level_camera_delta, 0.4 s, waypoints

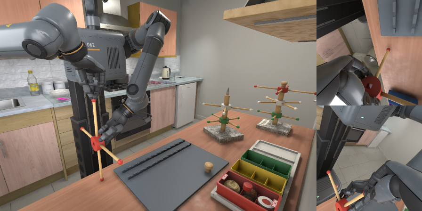R -221 124 516, 1 100 0, 29 -1 96, 0, tips 18 48 123, 24 58 126, 6 49 123, -13 41 62. L -214 304 524, -51 26 -82, 48 -71 -52, 46, tips 17 -15 123, 26 -77 125, 6 -77 124, -14 -43 56. Base. Camera 474, 0 30 95, 100 0 0

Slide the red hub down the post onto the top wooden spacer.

R499518497500500501500t501514494i499488495m500494497r500500500 L501502499500500500485t505458487i500521495m499521492r500500500 B500500500
